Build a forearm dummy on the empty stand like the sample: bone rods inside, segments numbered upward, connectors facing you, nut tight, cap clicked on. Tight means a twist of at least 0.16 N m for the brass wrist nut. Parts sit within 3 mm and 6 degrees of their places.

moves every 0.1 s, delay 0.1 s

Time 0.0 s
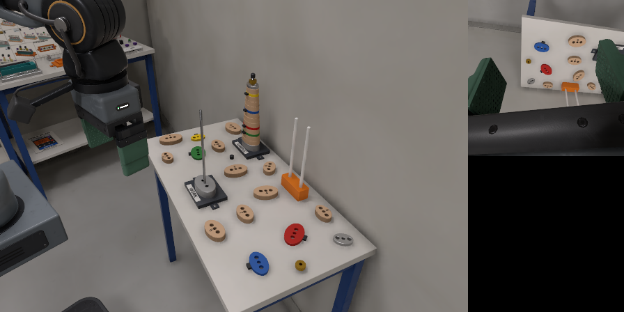C534 R457573359500600499429500571094e376510382

hold
R500503500
R500510500e500509500
R500518500e500518500
R500524500e500523500
R500526500e501522500
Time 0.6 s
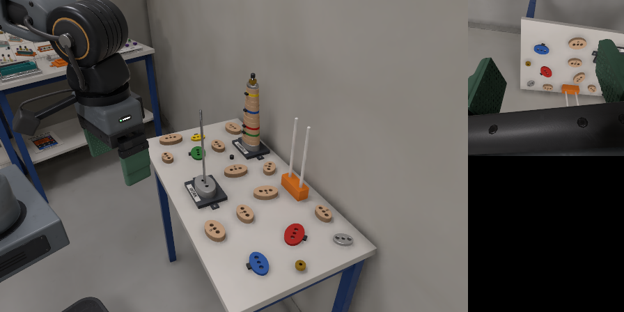C534 R457579359500600500429500571094e376513382

R500524500e500521500
R500520500e500521500
R500513500e499521500
hold
hold
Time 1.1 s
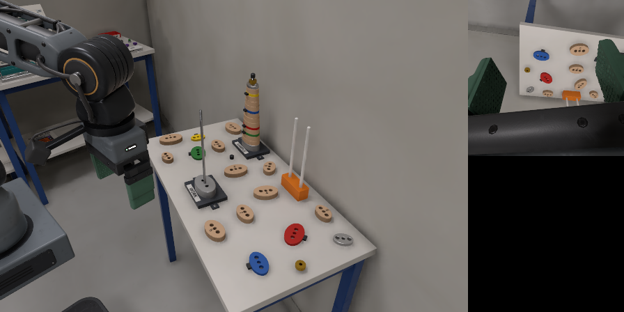C534 R457589359500600500429500571094e376524382

hold
hold
hold
B502500500
B509500501
B522500504
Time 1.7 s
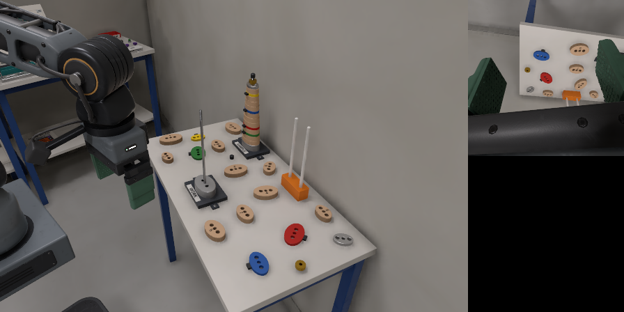C534 R458589359500600500429500571094e376525382

B536500506
B548500508
B557501509
B562501511
B563501510
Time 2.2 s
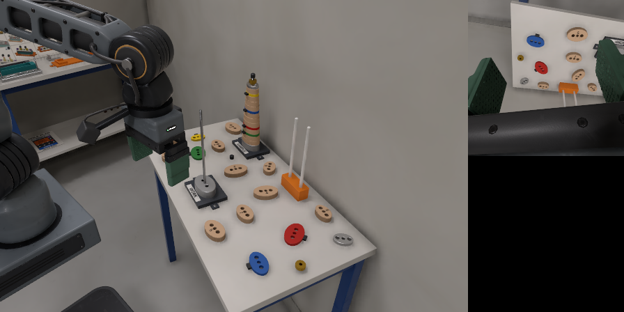C534 R472589375500600500428500569094e390525397

B562500509
B557500509
B548500508
B537500507
B523500504
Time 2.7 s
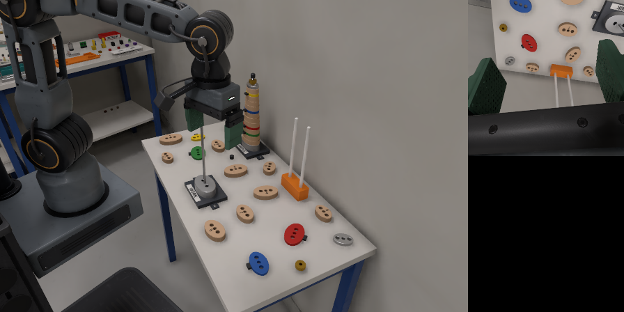C534 R493589402500600499425500566094e411525420

B511500499
B512500487
B523499469
B537499453
R502501501 B543498447
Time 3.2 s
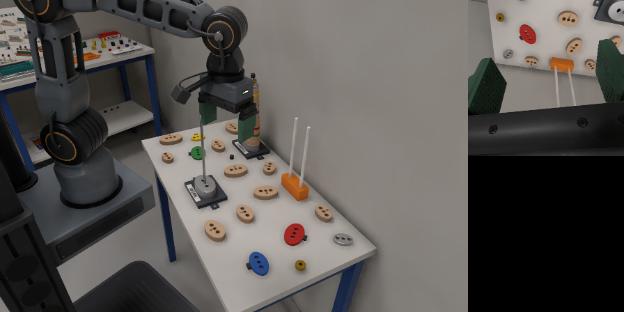C534 R499589406500600500427500569094e418525427

B540498450
B530499460
B515500483
R498499500
hold
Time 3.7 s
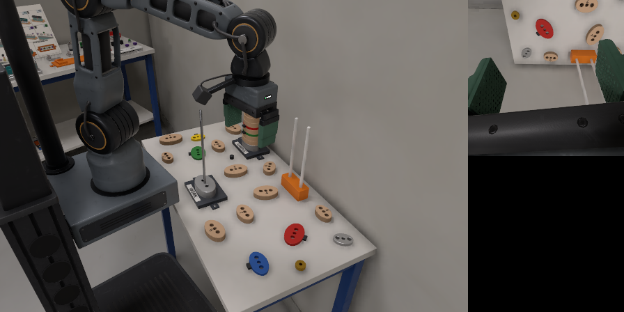C534 R510589402500600500439500579094e432525435

hold
hold
hold
hold
R507501509500497500460
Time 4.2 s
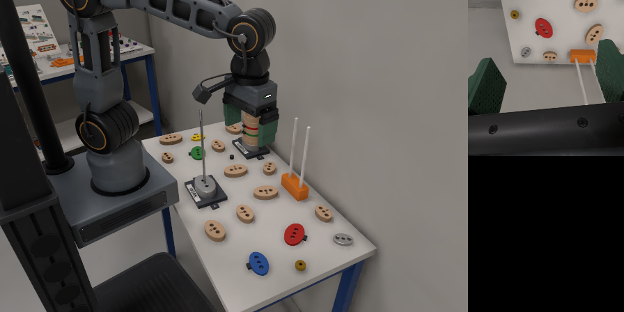C534 R509589403500600500438500579094e431525435

R516501519500494500460
R525504530500490500460
R530506536500487500500
R532508540501484500460
R533509541501483500460
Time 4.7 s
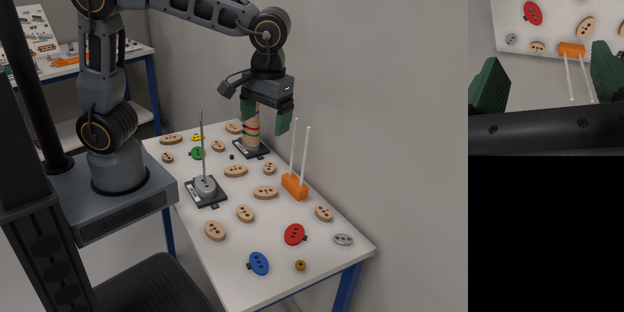C534 R520591416499600499426500568079e437526435

R534512541500482499460
R534513540500482499463
R534515541501482499500
R533517540501482500500
R532519539501482500500
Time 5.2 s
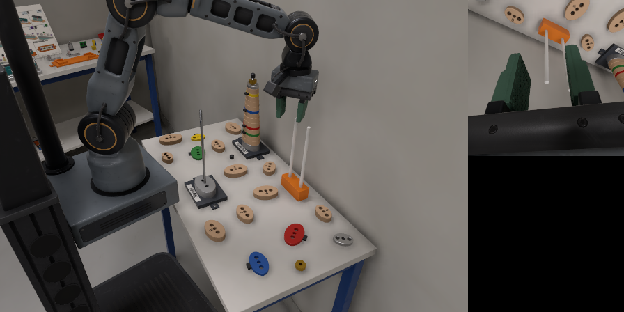C534 R538597438500600500409500541034e452530438

R532521538501483499500
R530523536500484499500
R527524532500486499500
R520523523500489499500
R512520513501493499500
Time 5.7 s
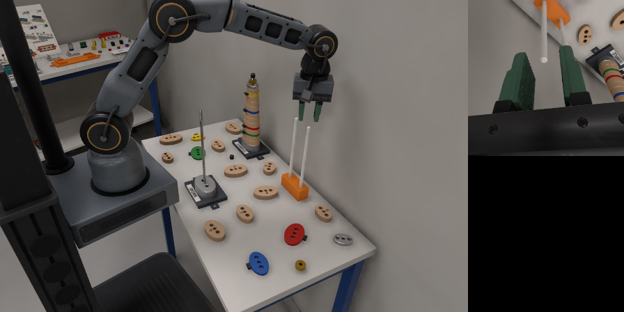C534 R552609456500600499401500514029e469540444

R505511505
R502504501500499500500
R501500500
hold
R500501500
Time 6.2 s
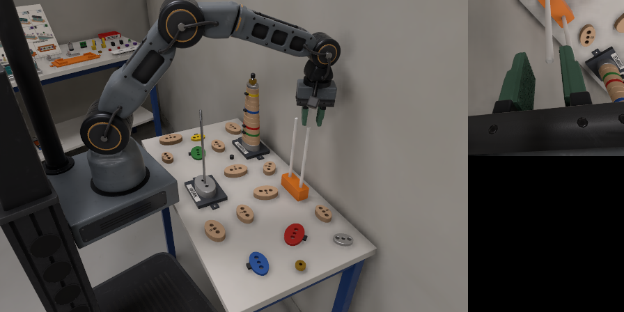C534 R555613458500600500400500509029e473543446

R499506500
R499512501
R500514501
R500514500
R500511500
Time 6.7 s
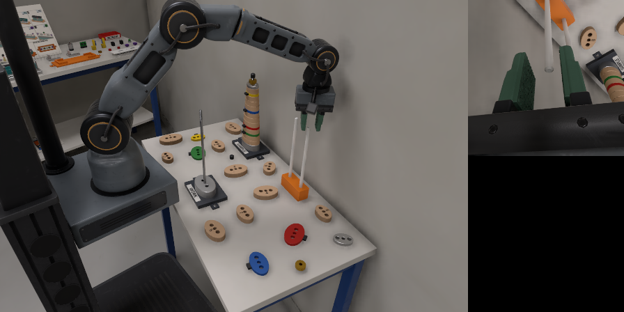C534 R554618458500600500400500509029e473543446

R500509500
hold
R500502500
hold
hold
R500500500500500500479
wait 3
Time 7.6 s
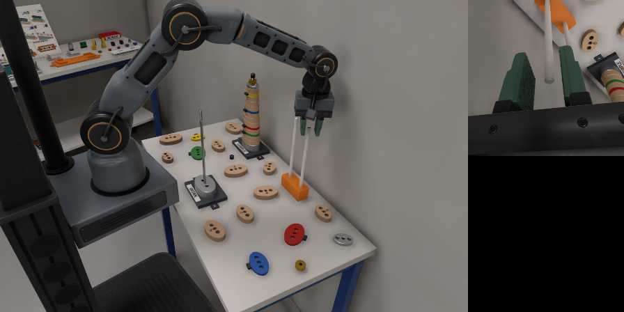C534 R554621458500600500400500509029e474544446

hold
hold
hold
hold
R500494500
